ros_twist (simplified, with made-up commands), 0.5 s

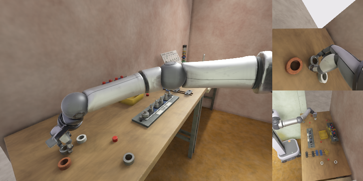R 658 57 14, 0 0 -100, 100 1 0, 18, tips 13 17 105, 12 59 106, 5 37 55, -8 34 49. Base. Camera 288 235 340, 40 -83 -38, -91 -41 -6

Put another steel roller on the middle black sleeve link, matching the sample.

twist: {linear: {x: -0.014, y: -0.022, z: 0.055}, angular: {x: 0.00, y: 0.00, z: 0.00}}
gripper: {position: 0.003}
thumb: {thumb_x: 0.000, thumb_y: 0.000, thumb_z: 0.000}
index: {index_x: 0.000, index_y: 0.000, index_z: 0.000}
middle: {middle_x: 0.000, middle_y: 0.000, middle_z: 0.000}
ring: {ring_x: 0.000, ring_y: 0.000, ring_z: 0.000}
cmd_vel: {linear: {x: 0.000, y: 0.000}, angular: {z: 0.000}}
